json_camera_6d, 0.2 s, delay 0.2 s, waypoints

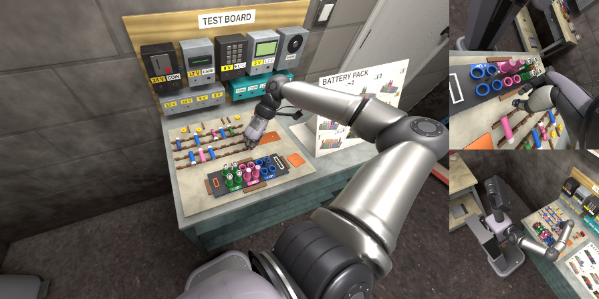R 104 -15 572, 7 51 86, -69 64 -33, 5, tips 13 27 105, 13 52 106, 6 36 63, -8 34 55. Base. Head -25 52. Camera 1385, 0 -61 -79
{"arm": {"position": [0.104, -0.015, 0.572], "rotation": [0.721, 0.569, -0.396, -0.690, 0.644, -0.330], "gripper": 0.005, "thumb": [0.013, 0.027, 0.105], "index": [0.013, 0.052, 0.106], "middle": [0.006, 0.036, 0.063], "ring": [-0.008, 0.034, 0.055]}, "base": [0.000, 0.000, 0.000], "head": [-0.438, 0.908]}

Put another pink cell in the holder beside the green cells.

{"arm": {"position": [0.114, -0.025, 0.609], "rotation": [0.448, 0.822, -0.352, -0.893, 0.388, -0.229], "gripper": 0.005, "thumb": [0.013, 0.027, 0.105], "index": [0.013, 0.052, 0.106], "middle": [0.006, 0.036, 0.063], "ring": [-0.008, 0.034, 0.056]}, "base": [-0.001, 0.000, 0.000], "head": [-0.438, 0.908]}
